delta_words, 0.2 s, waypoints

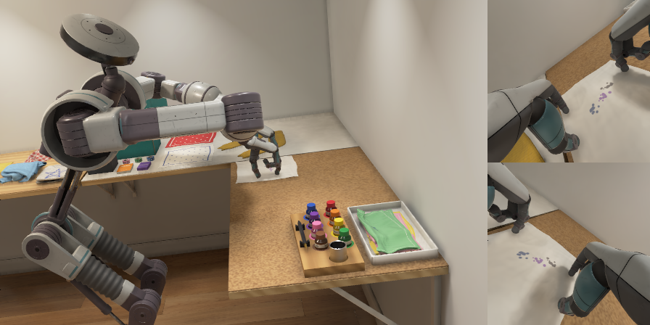R 4 730 1845, 0 100 1, 99 0 12, 35, tips 21 20 153, 21 96 155, 9 54 92. L 3 731 2050, 1 100 0, -100 1 7, 34, tips 21 -20 153, 21 -96 155, 9 -54 93. Base. Camera 759, -4 34 94, 99 13 0

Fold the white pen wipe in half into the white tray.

R down 3t500500500i500500500m500500500 L down 4t500500500i500500500m500500500 B500500500
